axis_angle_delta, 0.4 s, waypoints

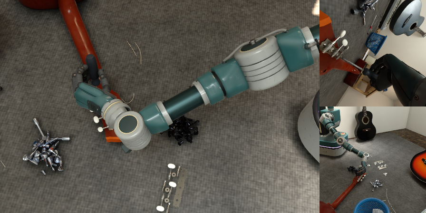R 585 -572 146, -57 -79 -24, 82 -57 -8, 18, tips 4 28 123, 21 61 125, 4 63 126, -13 64 123, -28 60 109. Camera 823 -87 1004, -34 -33 -88, -80 60 8

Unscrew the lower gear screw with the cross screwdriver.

position: 0.0 0.1 -0.3; gripper: 0.3; thumb: 0.4 2.2 -0.7; index: -0.1 -1.0 -0.3; middle: 0.0 -0.8 -0.3; ring: 0.1 -0.4 -0.1; little: 0.0 0.0 0.0
